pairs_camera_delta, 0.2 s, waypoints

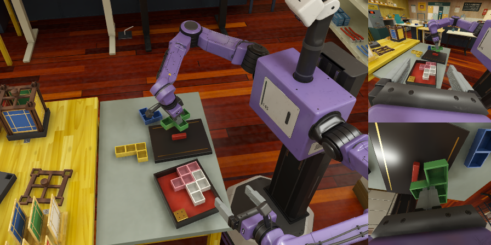R -25 -9 1410, 25 53 81, -60 -58 56, 4. L 140 211 961, -48 -48 74, 88 -25 41, 94. Base. Camera 1090, 0 -70 -72

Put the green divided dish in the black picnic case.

R: position x=+5 y=+54 z=-52 rotation rx=-0.4 ry=+15.4 rz=+15.8 grip=-4 | L: position x=+0 y=+0 z=+0 | base forward=+0 left=+0 turn_left=+0.0
